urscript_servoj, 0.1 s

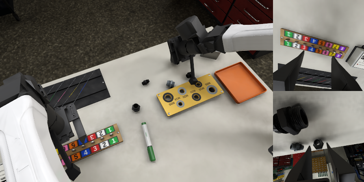R joints 18 33 91 18 105 19, 561 -168 22, 65 -7 -76, 10 99 0, 43. L joints -6 29 69 81 93 -9, 415 351 115, 1 5 -100, 5 100 5, 75. Camera 241 217 612, 42 -23 -88, -52 -85 -3
servoj([0.3191, 0.5766, 1.5915, 0.3069, 1.8410, 0.3271]) # right
rq_move(109) # right
servoj([-0.0981, 0.5071, 1.2114, 1.4119, 1.6222, -0.1534]) # left
rq_move(0) # left

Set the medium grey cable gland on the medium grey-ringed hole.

servoj([0.3187, 0.5826, 1.6040, 0.2935, 1.8410, 0.3269]) # right
